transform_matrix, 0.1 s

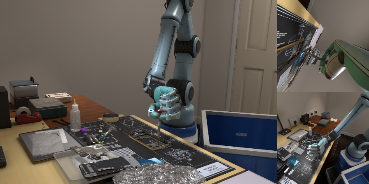R 285 513 108, 29 94 -16, -96 29 1, 0, tips 22 45 128, 22 66 130, 8 53 75, -12 51 66, -26 49 60. Camera 180 1314 361, 21 -96 -21, -98 -21 2
matrix: -0.056 -0.956 0.286 0.285 -0.154 0.292 0.944 0.513 -0.987 0.009 -0.163 0.108; gripper: 0.000; thumb: 0.022 0.045 0.128; index: 0.022 0.066 0.130; middle: 0.008 0.053 0.075; ring: -0.012 0.051 0.066; little: -0.026 0.049 0.060

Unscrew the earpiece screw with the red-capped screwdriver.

matrix: -0.028 -0.996 0.088 0.284 -0.161 0.091 0.983 0.514 -0.987 0.014 -0.163 0.108; thumb: 0.023 0.049 0.126; index: 0.022 0.062 0.128; little: -0.025 0.049 0.061
